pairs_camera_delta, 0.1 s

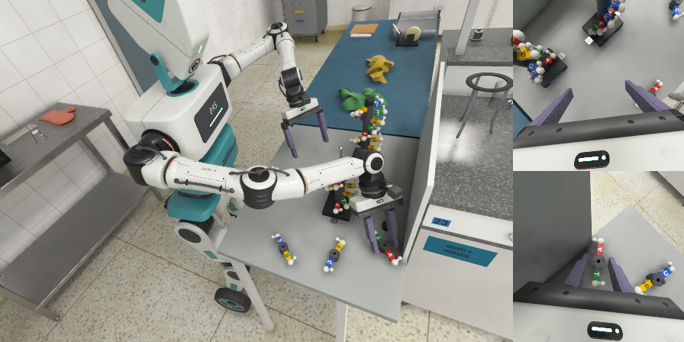R 368 214 789, 29 92 26, -95 31 -4, 48. L 201 -91 1022, 33 85 41, -87 45 -22, 128. Base. Camera 780, -20 -71 -68

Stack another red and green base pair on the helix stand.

R: position x=-1 y=+1 z=-1 grip=-28 | L: position x=+0 y=+0 z=+0 | base forward=+0 left=+0 turn_left=+0.0
